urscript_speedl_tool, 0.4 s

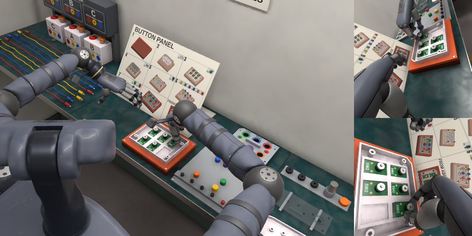R 47 819 821, 14 99 -1, -28 5 96, 5, tips 15 33 124, 16 63 125, 6 44 69, -9 41 61, -21 40 55. L -165 792 946, 17 98 -5, -96 17 24, 96, tips 16 33 110, 21 -126 110, 4 -127 112, -12 -128 108, -30 -122 87. Camera 1724, 4 66 75, 100 -6 0

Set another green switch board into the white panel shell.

speedl(in_tool([0.000, -0.004, 0.015, -0.03, -0.01, -0.09]), a=5) # right
rq_move(255) # right
set_thumb([0.000, 0.000, 0.000]) # right
set_index([0.000, 0.000, 0.000]) # right
set_middle([0.000, 0.000, 0.000]) # right
set_ring([0.000, 0.000, 0.000]) # right
set_little([0.000, 0.000, 0.000]) # right
speedl(in_tool([0.000, 0.000, 0.000, 0.00, 0.00, 0.00]), a=5) # left
rq_move(0) # left
set_thumb([0.000, 0.000, 0.000]) # left
set_index([0.000, 0.000, 0.000]) # left
set_middle([0.000, 0.000, 0.000]) # left
set_ring([0.000, 0.000, 0.000]) # left
set_little([0.000, 0.000, 0.000]) # left
